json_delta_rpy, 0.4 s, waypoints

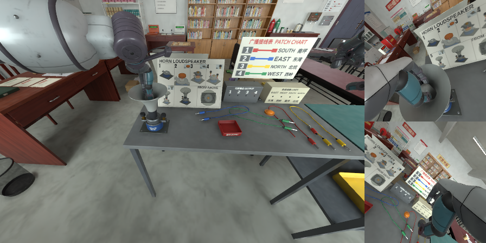R 662 -395 1144, 40 -13 -91, 91 12 39, 40, tips 22 17 145, 22 99 147, 9 54 93. L 720 229 1004, 0 -1 -100, -90 -44 0, 26, tips 21 -35 153, 30 -81 155, 5 -81 154. Base. Camera 252 12 1273, 74 11 -66, 14 -99 0

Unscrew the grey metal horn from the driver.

{"right": {"position": {"x": 0.0, "y": -0.3, "z": -0.2}, "rotation": {"roll": 0.0, "pitch": -0.2, "yaw": -0.2}, "grip": 0.34, "thumb": {"thumb_x": -1.0, "thumb_y": -0.1, "thumb_z": 0.0}, "index": {"index_x": -0.1, "index_y": 0.6, "index_z": -0.3}, "middle": {"middle_x": 0.3, "middle_y": 0.3, "middle_z": 0.2}}, "left": {"position": {"x": 0.9, "y": 1.8, "z": -1.8}, "rotation": {"roll": 1.0, "pitch": 0.3, "yaw": 52.0}, "grip": 0.10, "thumb": {"thumb_x": 6.7, "thumb_y": -39.7, "thumb_z": -16.0}, "index": {"index_x": -1.0, "index_y": 25.2, "index_z": -9.1}, "middle": {"middle_x": 1.5, "middle_y": 13.6, "middle_z": -5.0}}, "base": {"forward": 0.8, "left": -0.7, "turn_left": 0.0}}
